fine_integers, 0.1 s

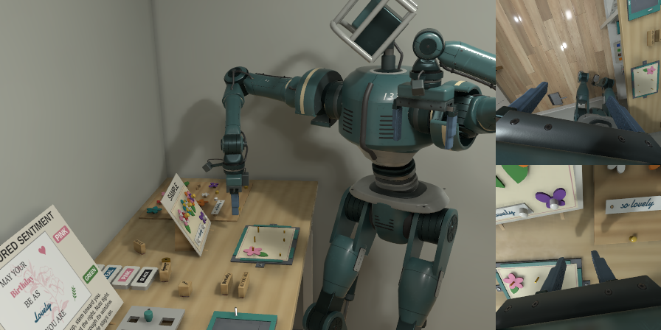R 265 -385 69, 0 -1 -100, -77 -64 1, 48. L 318 239 408, 0 0 -100, 0 -100 0, 110. Base. Camera 1506 762 790, -71 -62 -33, -65 76 -4
26497,-38513,6851,28392,-13216,29,4827,31846,23944,40784,31404,31,5,11000,0,0,0

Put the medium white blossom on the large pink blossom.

24799,-43541,6951,29147,-11459,38,4827,31867,23914,40798,31410,28,10,11000,4,21,0
